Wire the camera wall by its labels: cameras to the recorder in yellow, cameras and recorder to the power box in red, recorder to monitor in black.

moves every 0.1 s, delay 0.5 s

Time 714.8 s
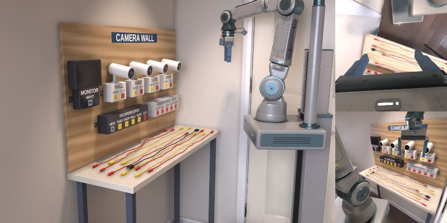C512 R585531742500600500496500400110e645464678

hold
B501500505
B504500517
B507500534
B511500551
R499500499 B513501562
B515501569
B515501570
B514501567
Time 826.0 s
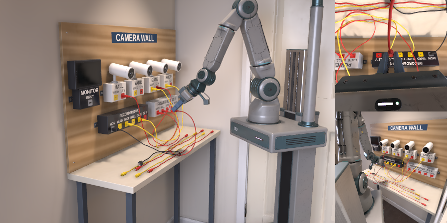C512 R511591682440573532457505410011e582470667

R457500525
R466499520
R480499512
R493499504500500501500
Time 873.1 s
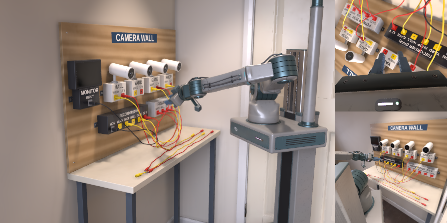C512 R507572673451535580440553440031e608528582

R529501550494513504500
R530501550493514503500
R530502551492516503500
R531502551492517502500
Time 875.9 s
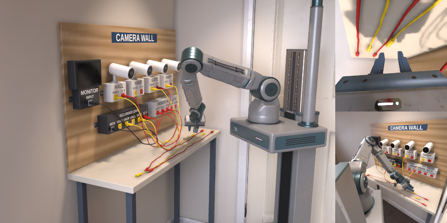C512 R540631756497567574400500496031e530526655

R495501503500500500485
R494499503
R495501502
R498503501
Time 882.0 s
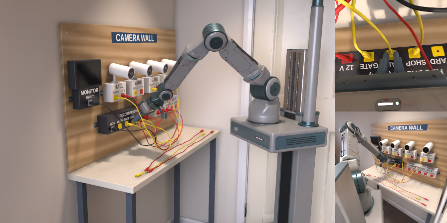C512 R461602688435568534453500412011e552500635

hold
R501499500
R501499500
hold
R501499500500500500510
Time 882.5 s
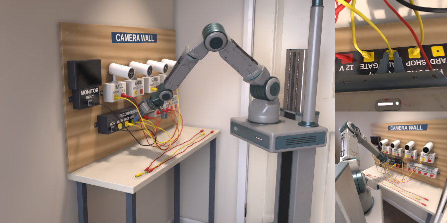C512 R461602688435568534454500411011e552500634

R501499500500500500509
hold
hold
hold
hold
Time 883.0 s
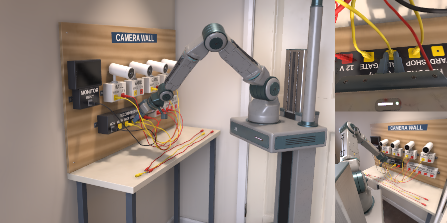C512 R461602688434567534453500412012e552500634

R516494491
R533489482500499500500
R544487473500494501500
R545490470500489500500
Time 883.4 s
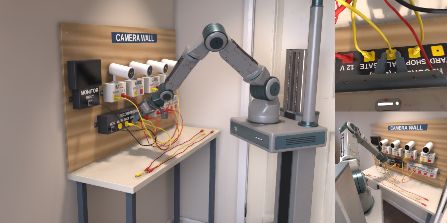C512 R462602688434567534453500411020e552500634

R545492468500485500500e536476495
R544492464500483500500
R535491456500482500500
R521490450500481500500
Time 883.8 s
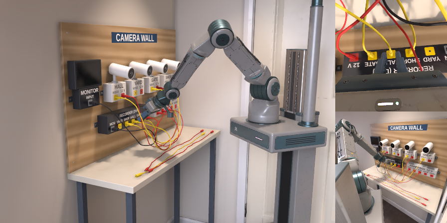C512 R473598681433567532457499410020e562494628

R501491447500481500500
R486492447500481500500
R480494447500480500500
R481495448500480499500
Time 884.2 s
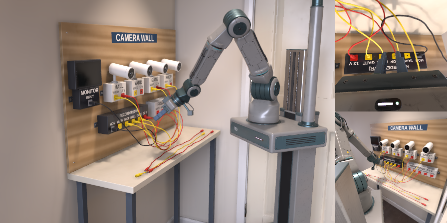C512 R491594665427567515480499402020e577484628

R484497447500480499500e491501506
R485498447499480500500
R487501446499480500500
R487505447499480500500
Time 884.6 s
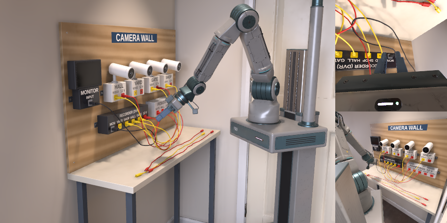C512 R489591645425567496505500400020e582481629

R488515450500480500500
R489527455500481500500
R492541468499481500500e465534486
R494551481499482500500
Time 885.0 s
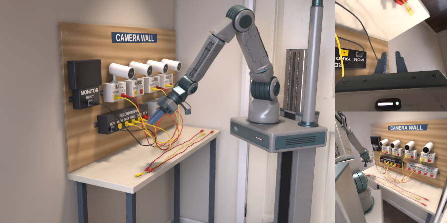C512 R482590622430567475534500406020e578481632

R496556492500483500500
R497556499500484500500
R495549504499488500500
R494539505499493500500e477536498
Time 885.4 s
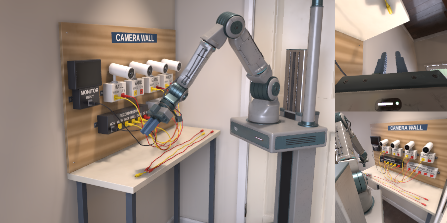C512 R477601600442567454562500422020e564492630

R496522503500497500500
hold
hold
hold
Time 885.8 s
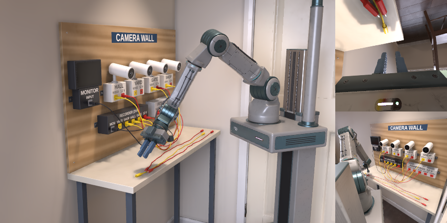C512 R474624599454567442578500438020e548510628

hold
R500500500
R498505499500501500500
R494514497500502500500
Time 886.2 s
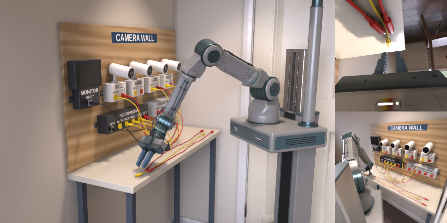C512 R473630599455567440580500440020e545516627

R494519497500502500500
R496519499
R499513500
hold
hold
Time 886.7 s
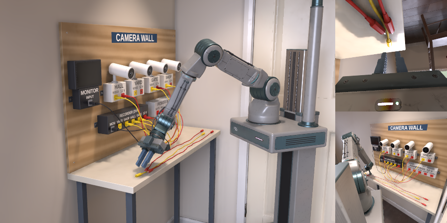C512 R473631599455567441579500439020e544518626

hold
R500500500500500500480
hold
hold
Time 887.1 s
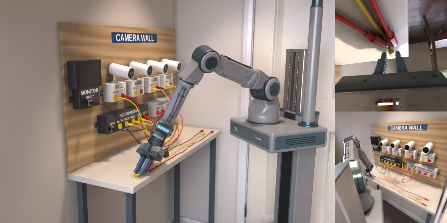C512 R471638598454567442578500438020e542523625

hold
hold
hold
R500481500
